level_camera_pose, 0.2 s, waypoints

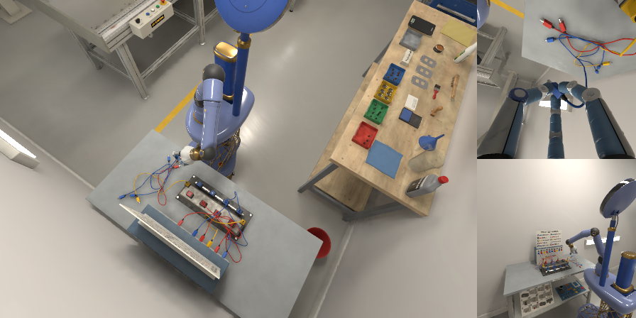R -231 1080 446, -66 72 22, -49 -20 -85, 11, tips 0 -14 147, 12 5 147, -13 5 147. Base. Camera 1315, 7 92 38, 100 -7 0
R442770361434572522451480415011t500500500i500500500m500500500 B500500500

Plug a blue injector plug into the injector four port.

R454771357432573506451460422000t500501500i488498494m513498494
